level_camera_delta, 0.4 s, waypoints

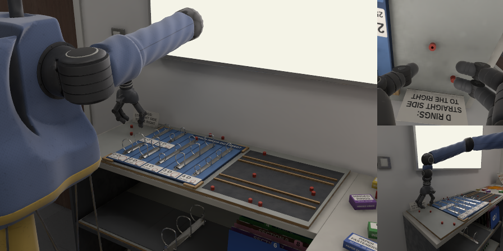R -277 755 1980, 6 99 13, -89 0 45, 61, tips 0 -50 176, 15 34 162, -15 34 162. Base. Camera 1599, 0 36 93, 100 1 0

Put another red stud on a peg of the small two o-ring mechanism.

R499503512502506500472t500519482i500490498m500490498
